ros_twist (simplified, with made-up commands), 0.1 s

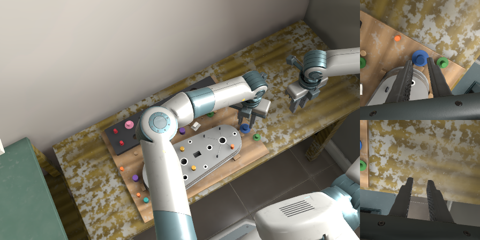R 439 -390 114, 0 0 -100, 0 -100 0, 28. L 493 -212 74, -1 0 -100, -79 -61 1, 30. Base. Camera 52 203 1292, 42 -16 -89, -48 -87 -8

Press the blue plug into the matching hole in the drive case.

right_twist: {linear: {x: 0.000, y: 0.000, z: 0.000}, angular: {x: 0.00, y: 0.00, z: 0.00}}
right_gripper: {position: 0.028}
left_twist: {linear: {x: 0.000, y: 0.000, z: 0.000}, angular: {x: 0.00, y: 0.00, z: 0.00}}
left_gripper: {position: 0.030}
cmd_vel: {linear: {x: 0.000, y: 0.000}, angular: {z: 0.00}}
